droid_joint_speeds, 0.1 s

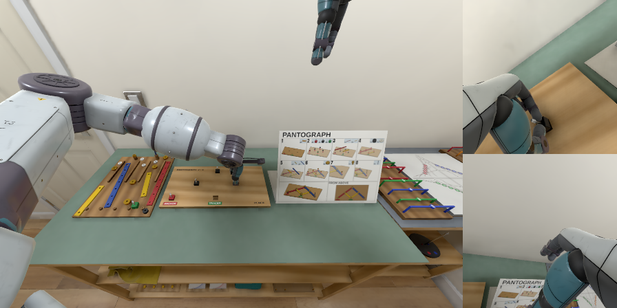R joints 137 29 -74 101 77 -105 74, 689 -14 528, 0 0 -100, 99 -11 0, 119, tips 21 -14 152, 30 130 154, 6 130 155. L joints 122 48 -116 121 52 -75 102, 654 176 36, -13 -2 -99, -93 -34 13, 1, tips 24 -40 134, 28 -68 135, 9 -56 78. Torso joints 455. Base. Camera 209 30 573, 72 27 -63, 35 -94 0

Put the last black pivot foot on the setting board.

[0.00, 0.01, 0.00, 0.00, 0.00, 0.00, -0.01, 0.00, 0.000, 0.000, 0.000, 0.000, 0.000, 0.000, 0.000, 0.000, 0.000, -0.07, -0.02, 0.03, -0.09, 0.14, 0.03, 0.01, 1.00, 0.000, 0.000, 0.000, 0.000, 0.000, 0.000, 0.000, 0.000, 0.000, 0.000, 0.000, 0.000, 0.00]
